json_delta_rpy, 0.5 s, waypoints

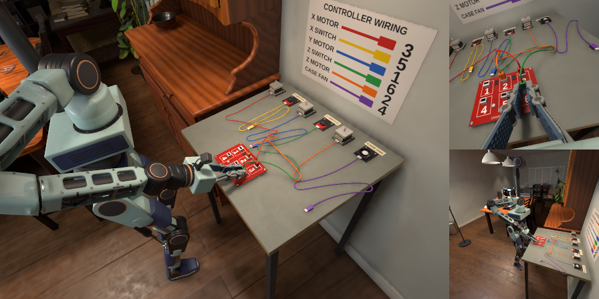R 375 -241 864, 83 13 -54, 15 -99 -2, 11. Base. Camera 227 -716 1507, 16 66 -73, 92 -36 -12

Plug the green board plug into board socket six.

{"arm": {"position": {"x": 0.6, "y": -0.7, "z": -9.1}, "rotation": {"roll": 0.0, "pitch": 0.2, "yaw": -0.1}, "grip": 0.00}, "base": {"forward": 0.1, "left": 0.4, "turn_left": 0.0}}
